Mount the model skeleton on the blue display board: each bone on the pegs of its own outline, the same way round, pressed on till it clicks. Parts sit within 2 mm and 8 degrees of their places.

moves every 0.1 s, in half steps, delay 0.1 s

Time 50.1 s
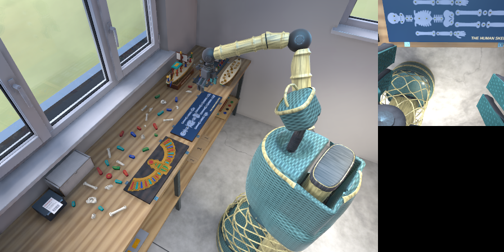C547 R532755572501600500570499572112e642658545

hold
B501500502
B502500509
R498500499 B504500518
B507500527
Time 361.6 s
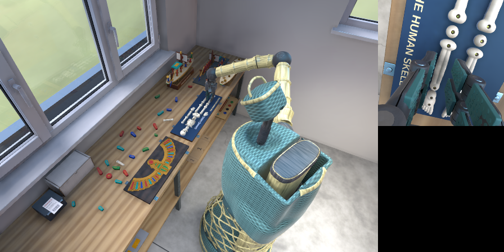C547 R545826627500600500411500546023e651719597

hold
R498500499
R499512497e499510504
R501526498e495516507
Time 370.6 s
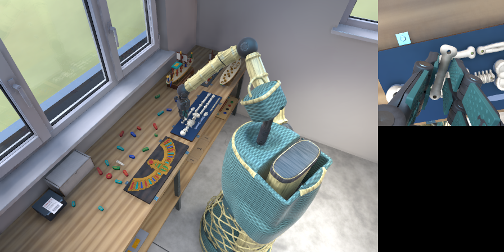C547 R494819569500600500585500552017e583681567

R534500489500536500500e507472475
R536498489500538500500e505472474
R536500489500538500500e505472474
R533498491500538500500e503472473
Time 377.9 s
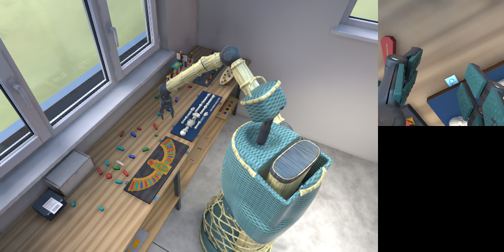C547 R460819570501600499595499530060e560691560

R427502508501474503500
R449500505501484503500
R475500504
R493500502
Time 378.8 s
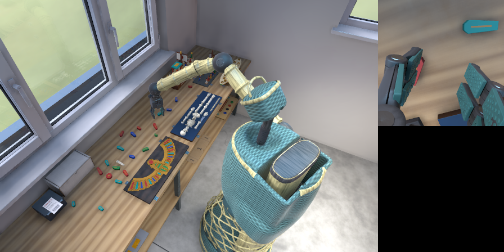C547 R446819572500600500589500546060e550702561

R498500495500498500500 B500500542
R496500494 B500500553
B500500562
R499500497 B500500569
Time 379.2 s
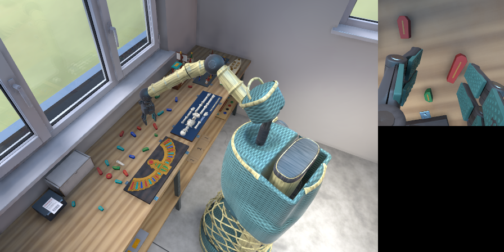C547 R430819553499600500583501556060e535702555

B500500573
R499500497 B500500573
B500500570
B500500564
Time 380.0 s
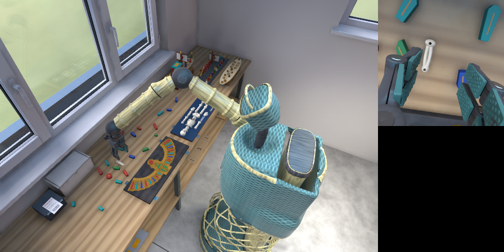C547 R394819481500600500555500583060e491702522

R502498507
hold
hold
hold
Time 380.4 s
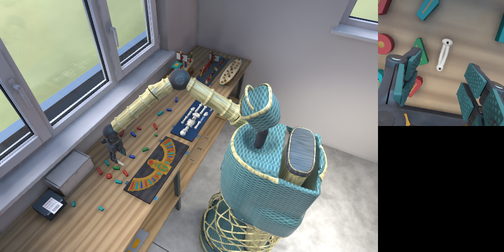C547 R393819477500600500553500585060e489702519

hold
hold
R499508502
R501516503500502500500
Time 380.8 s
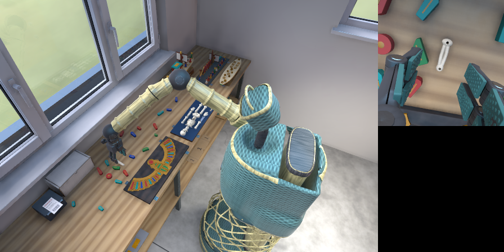C547 R393819477500600500553500585060e489702520

R501516503
R501512503
hold
R500502500
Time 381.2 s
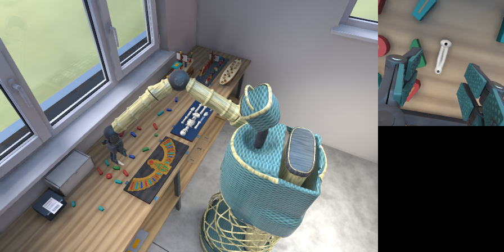C547 R393822478500600500554500584060e489703520

hold
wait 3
R499498497
hold
hold
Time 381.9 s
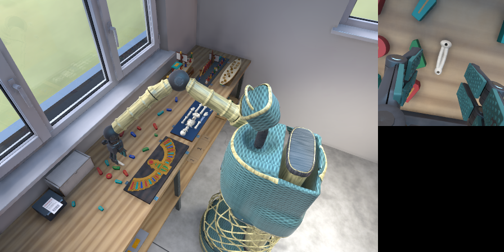C547 R393823477500600500554500584060e488704520

hold
R500512500500498500500
R500524500502496501472
R500534500
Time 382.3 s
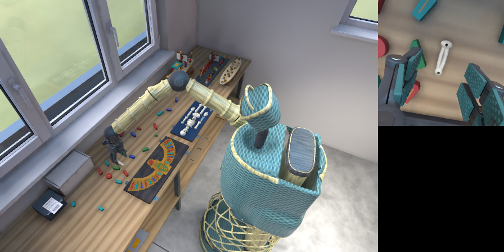C547 R393824477500600500553500585060e488704519

R500538500500498500466
R502540501
R502536501e490524505
R500528500
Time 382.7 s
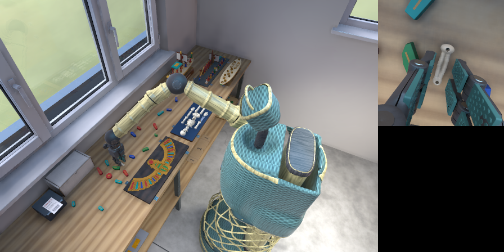C547 R393833478500600500552500585026e486708518

R500524500
R500522500
R498514499
R499508497500500500488
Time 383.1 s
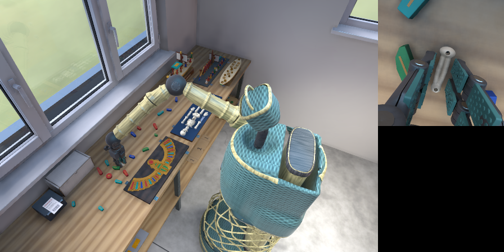C547 R393836478500600500552500585025e485711519

hold
hold
hold
R499504497
R499492497499500502496
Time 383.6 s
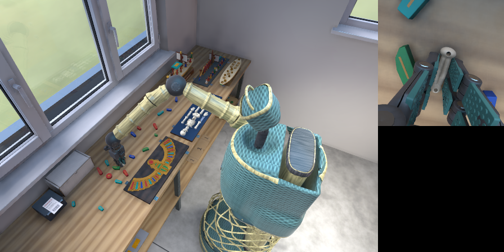C547 R393837478500600500552499585017e484712519

R499476497
R502448501
R502428501
R502428501e518466509
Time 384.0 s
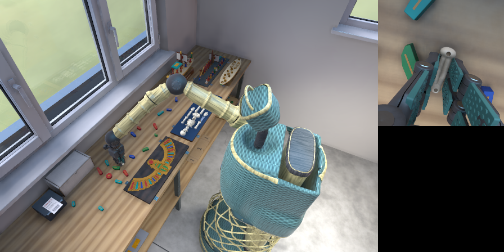C547 R393831477499600500552500585016e486708519

R500442500
R500468500
R500490500
hold
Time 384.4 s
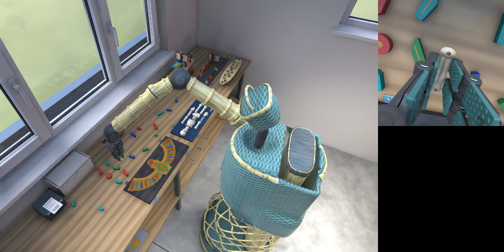C547 R393819478499600500552500585016e490702520

hold
hold
hold
B500500498
B500500489
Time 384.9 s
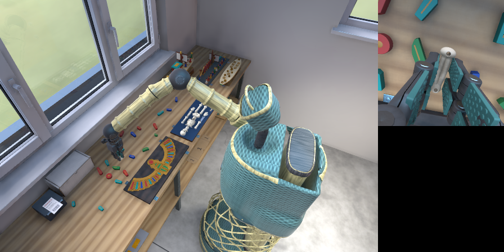C547 R393819478500600500552500585016e490702520

R500498500 B500500476
R501498503 B500500463
R502498505 B500500453
B500500443
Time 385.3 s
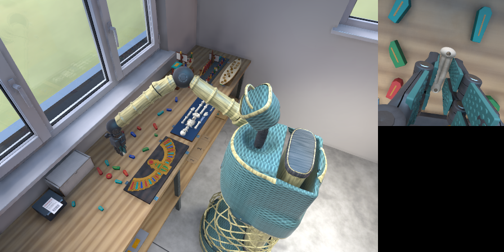C547 R397819491500600500557500582016e496702526

B500500435
R502500501 B500500429
R501500503 B500500425
B500500423
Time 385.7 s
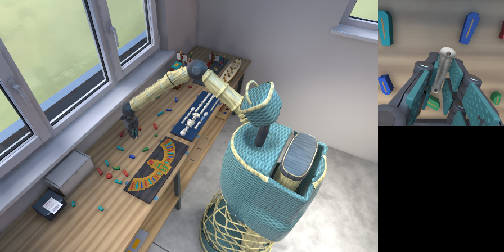C547 R413819528500600500572500569016e517702544

B500500424
B500500428
B500500433
B500500439
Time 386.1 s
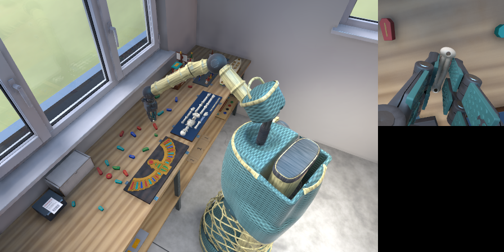C547 R441819567500600500586500551016e545702560

R499500497 B500500448
B500500459
R497500497501500498500 B500500470
B500500482
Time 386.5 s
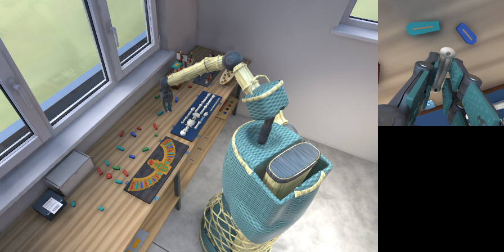C547 R465819590499600500593500537016e567702566

R495500496
R497500497
hold
hold
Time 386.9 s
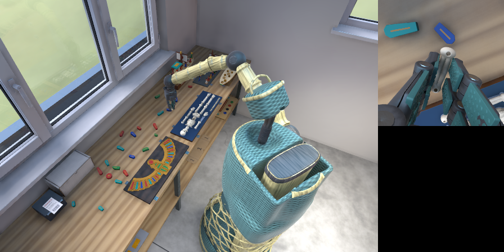C547 R469819594500600500594500534016e570702566

hold
R517498495500506500500
R536498487500514500500
R562496482499524502500
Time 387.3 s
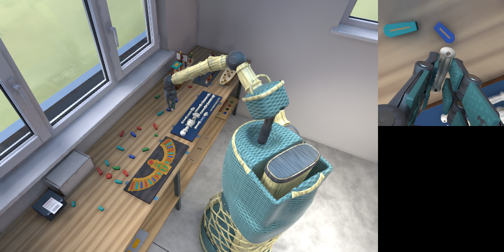C547 R471819593500600500595499532016e571701566

R581496476499532502500
R592498475498536499500e553442489
R594498474499536497500e552444486
R594498474499536497500
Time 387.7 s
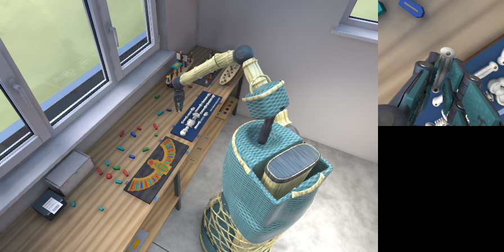C547 R487819588499600501599501511016e581689564

R594498474498536499500
R590498475498534499500
R586500478499532497500
R578500479501530498500e532462475
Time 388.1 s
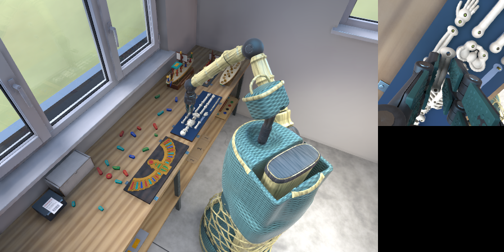C547 R507819583499600500599501484016e590677558

R566500481501526498500e529468478
R557500484498522499500e520474480
R545504486498520499500e512478483
R533514491501518498500e500490489
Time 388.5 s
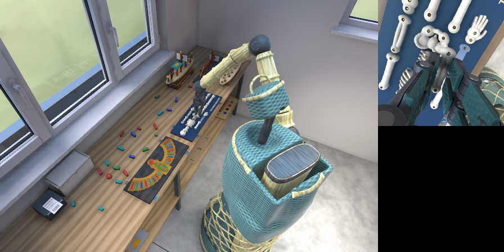C547 R522819579499600500594501465016e596669553

R522522493501514498500e489500494
R510522497500508500500
R503516499500504500500
hold
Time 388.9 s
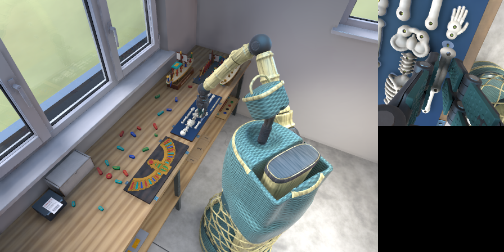C547 R527823577500600500589500455016e595669552

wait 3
R500500500
hold
R502500501
hold
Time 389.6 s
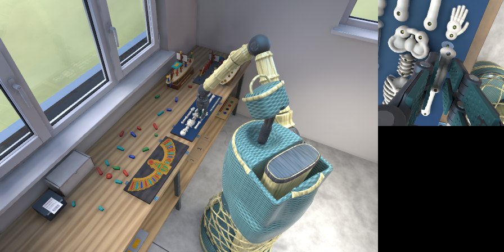C547 R528824577500600500589500454016e595669552

hold
R500500500
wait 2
R500514500
R501528498
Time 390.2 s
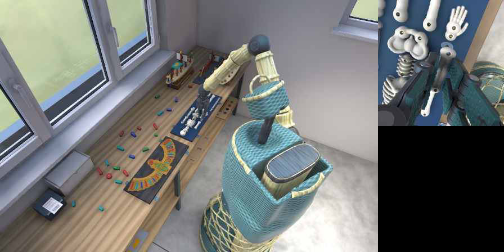C547 R528824577500600500589500454016e595669552

R501530498500498500500
R500522500
R500514500
R500510500
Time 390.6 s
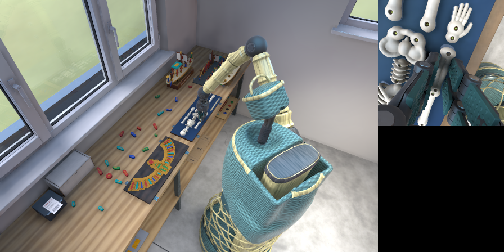C547 R528830577500600500589500455016e591672553

R501508498
R501508498
R500506500
R500506500
